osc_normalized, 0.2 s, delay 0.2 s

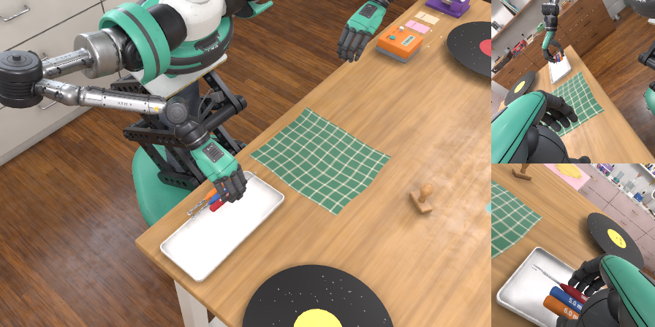R 482 -271 866, 7 6 -100, 100 2 7, 43, tips 15 19 124, 21 77 126, 4 77 125, -12 77 122, -28 74 109. L 445 244 949, -1 -14 -99, -2 99 -14, 50, tips 15 -14 124, 21 -79 126, 4 -79 125, -12 -80 122, -27 -82 109. Base. Camera 982 -756 1773, -44 47 -77, 73 68 0

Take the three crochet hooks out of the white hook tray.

[0.002, -0.019, -0.005, 0.014, 0.005, -0.031, 0.41, 0.000, 0.000, 0.000, 0.000, 0.000, 0.000, 0.000, 0.000, 0.000, 0.000, 0.000, 0.000, 0.000, 0.000, 0.000, 0.000, 0.000, 0.000, 0.000, 0.000, 0.000, -0.04, 0.000, 0.000, 0.000, 0.000, 0.000, 0.000, 0.000, 0.000, 0.000, 0.000, 0.000, 0.000, 0.000, 0.000, 0.000, 0.000, 0.000, 0.000]
